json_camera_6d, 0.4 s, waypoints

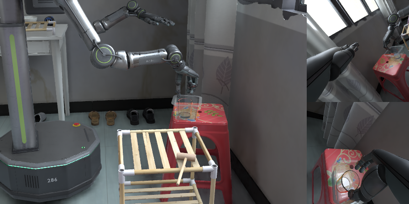R 160 -49 1878, -1 94 35, 74 -23 63, 63, tips 18 12 148, 29 93 149, 7 93 150, -12 48 78, -26 47 71. L 20 -406 2237, 33 94 7, -72 20 66, 35, tips 66 -123 88, 32 -171 115, 5 -182 121, -21 -173 116, -48 -146 101. Camera 1205, 1 -94 -35
{"right": {"position": [0.160, -0.049, 1.878], "rotation": [-0.675, -0.262, 0.690, 0.738, -0.232, 0.634], "gripper": 0.063, "thumb": [0.018, 0.012, 0.148], "index": [0.029, 0.093, 0.149], "middle": [0.007, 0.093, 0.150], "ring": [-0.012, 0.048, 0.078], "little": [-0.026, 0.047, 0.071]}, "left": {"position": [0.020, -0.406, 2.237], "rotation": [-0.606, 0.274, -0.747, -0.722, 0.204, 0.661], "gripper": 0.035, "thumb": [0.066, -0.123, 0.088], "index": [0.032, -0.171, 0.115], "middle": [0.005, -0.182, 0.121], "ring": [-0.021, -0.173, 0.116], "little": [-0.048, -0.146, 0.101]}}

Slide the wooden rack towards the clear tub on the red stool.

{"right": {"position": [0.116, -0.042, 1.782], "rotation": [-0.828, -0.207, 0.522, 0.561, -0.288, 0.776], "gripper": 0.042, "thumb": [0.018, 0.021, 0.148], "index": [0.028, 0.084, 0.149], "middle": [0.007, 0.084, 0.148], "ring": [-0.012, 0.048, 0.078], "little": [-0.025, 0.047, 0.070]}, "left": {"position": [0.020, -0.406, 2.236], "rotation": [-0.596, 0.277, -0.754, -0.732, 0.199, 0.652], "gripper": 0.035, "thumb": [0.066, -0.123, 0.088], "index": [0.032, -0.172, 0.115], "middle": [0.005, -0.182, 0.121], "ring": [-0.021, -0.172, 0.117], "little": [-0.047, -0.146, 0.101]}}
